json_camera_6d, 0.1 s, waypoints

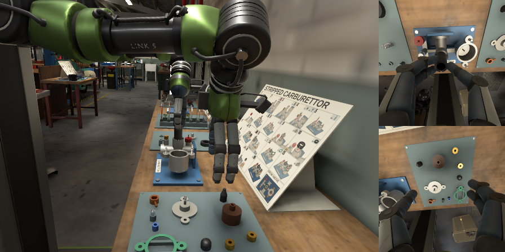R 56 67 436, -5 96 28, 7 29 -96, 99, tips 0 -59 145, 12 57 147, -12 57 147. L -33 -8 681, -5 96 28, -5 28 -96, 17, tips 0 18 145, 12 -16 147, -12 -17 146. Base. Camera 331, 6 -96 -28
{"right": {"position": [0.056, 0.067, 0.436], "rotation": [0.996, 0.031, 0.081, 0.069, 0.288, -0.955], "gripper": 0.099, "thumb": [0.000, -0.059, 0.145], "index": [0.012, 0.057, 0.147], "middle": [-0.012, 0.057, 0.147]}, "left": {"position": [-0.033, -0.008, 0.681], "rotation": [0.998, 0.061, -0.032, -0.048, 0.283, -0.958], "gripper": 0.017, "thumb": [0.000, 0.018, 0.145], "index": [0.012, -0.016, 0.147], "middle": [-0.012, -0.017, 0.146]}, "base": [0.000, 0.000, 0.000]}

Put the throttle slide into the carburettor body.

{"right": {"position": [0.056, 0.066, 0.436], "rotation": [0.995, 0.024, 0.094, 0.083, 0.289, -0.954], "gripper": 0.099, "thumb": [0.000, -0.059, 0.145], "index": [0.012, 0.058, 0.146], "middle": [-0.012, 0.058, 0.146]}, "left": {"position": [-0.033, -0.001, 0.683], "rotation": [0.998, 0.061, -0.033, -0.048, 0.283, -0.958], "gripper": 0.003, "thumb": [0.000, 0.010, 0.142], "index": [0.012, -0.009, 0.145], "middle": [-0.012, -0.012, 0.144]}, "base": [0.000, 0.000, 0.000]}
